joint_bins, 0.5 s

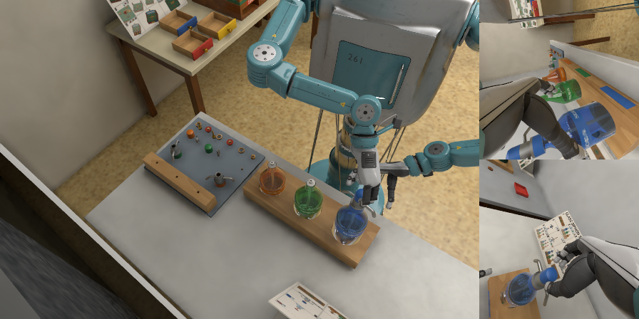R joints 87 2 -96 94 47 -71 73, 442 117 1065, 2 0 -100, 88 47 1, 43, tips 15 18 124, 24 76 126, 6 75 125. L joints 49 60 -106 120 -52 -21 35, 353 133 914, 80 -16 -57, 20 98 0, 96, tips 15 20 119, 21 -113 120, 4 -114 121. Torso joints 423. Base. Camera 970 132 1896, -46 -35 -82, -50 86 -9

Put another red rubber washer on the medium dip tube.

137 129 133 131 138 123 126 114 128 128 128 128 128 128 128 128 128 129 128 128 129 129 128 127 255 128 128 128 128 128 128 128 128 128 127 128 128 128
